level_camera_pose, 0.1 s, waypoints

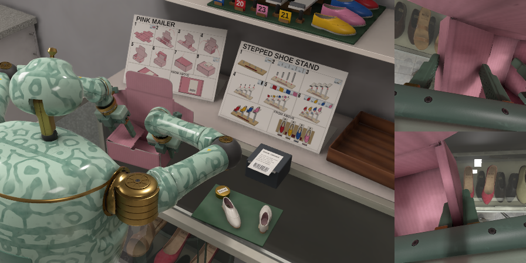R -76 1081 1312, 14 93 34, 93 0 -37, 9. L -241 1037 1372, 34 94 11, 87 -26 -42, 67. Base. Camera 1105, 1 60 80, 100 -2 0
R481770578514593534593500463009 L440759593534594511587474458067 B500500500

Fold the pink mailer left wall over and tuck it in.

R481771578514593534592500462006 L440762594524594523590487459061
